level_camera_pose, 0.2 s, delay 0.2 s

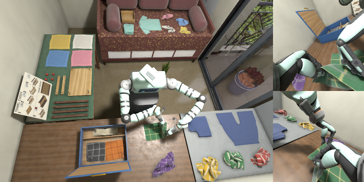R 412 1454 402, 44 89 8, 23 -3 -97, 0, tips 10 36 103, 18 38 104, 3 44 106. L 424 1453 304, -29 95 7, 64 14 75, 0, tips 11 -29 106, 17 -40 105, 4 -41 106. Base. Camera 1580, 8 89 45, 100 -9 0
R603863351544589508523497403000t500500500i500500500m500500500 L606863326471595507564514575000t500500500i500500500m500500500 B500500500

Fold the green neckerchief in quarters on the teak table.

R602864350t504514494i499494496m501493496 L605864326473596508567513573000t504478492i499512494m500507496
